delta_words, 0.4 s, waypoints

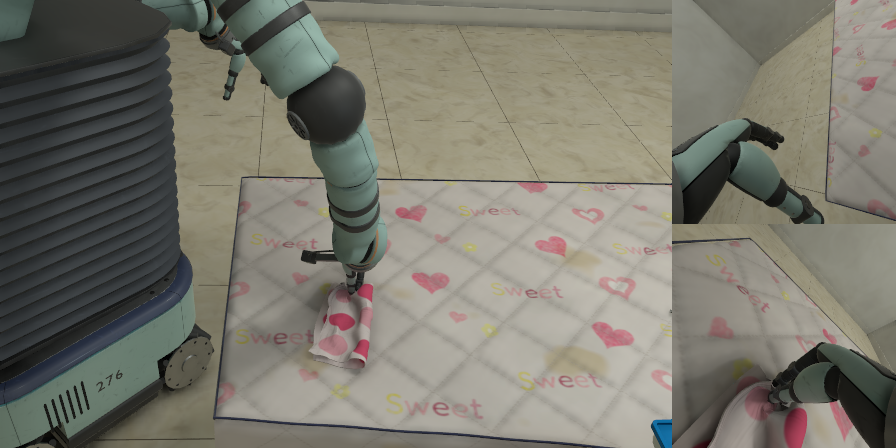R 71 799 890, -1 100 -4, 19 4 98, 0, tips 13 35 106, 19 48 107, 3 41 107. L -139 561 1176, 0 100 0, -67 0 -74, 81, tips 13 10 103, 18 -89 104, 3 -89 105. Camera 812, 3 60 80, 100 -5 0

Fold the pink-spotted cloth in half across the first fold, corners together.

R left 2 up 3 near 6 tipaway 0 open 1t504532485i497477490m502488493 L right 1 tipaway 0
